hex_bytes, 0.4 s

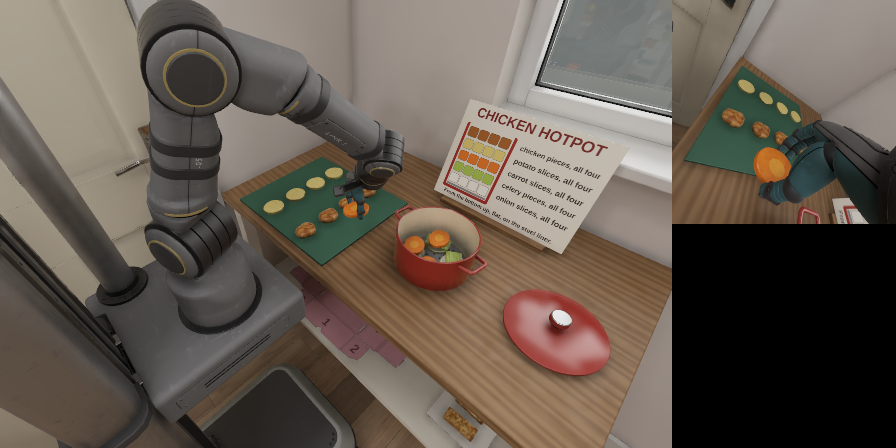R 24 479 587, 0 100 0, -27 0 96, 41, tips 13 11 105, 18 65 106, 3 65 105. Base. Camera 625, -3 67 74, 100 4 0

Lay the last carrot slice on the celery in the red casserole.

4346277C37F880FB78AA4800800800800800800800800800800800800
